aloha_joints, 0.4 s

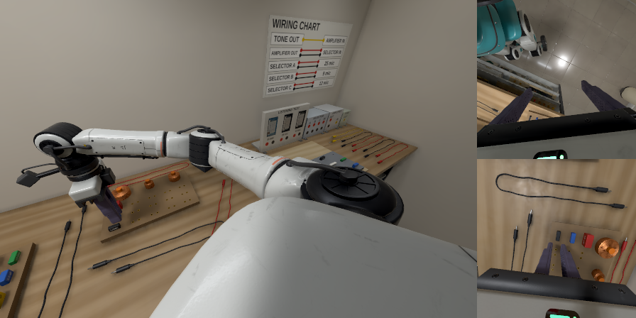R joints 80 26 -70 68 -105 100 -16, 578 -188 937, 1 0 -100, 82 -57 1, 21. L joints 144 77 -102 125 125 -115 55, 270 331 1142, 0 0 -100, 0 100 0, 128. Torso joints 369. Base. Head -64 35. Camera 108 -79 1356, 36 -74 -57, -90 -44 0
[2.512, 1.349, -1.773, 2.188, 2.190, -2.016, 0.962, 1.00, 1.388, 0.449, -1.226, 1.179, -1.832, 1.745, -0.288, 0.16, 0.369, 0.000, 0.000, 0.000, -1.121, 0.607]

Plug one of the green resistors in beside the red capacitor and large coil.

[2.512, 1.349, -1.773, 2.189, 2.190, -2.016, 0.963, 1.00, 1.331, 0.759, -1.174, 1.542, -1.756, 1.794, -0.237, 0.20, 0.369, 0.000, 0.000, 0.000, -1.119, 0.607]
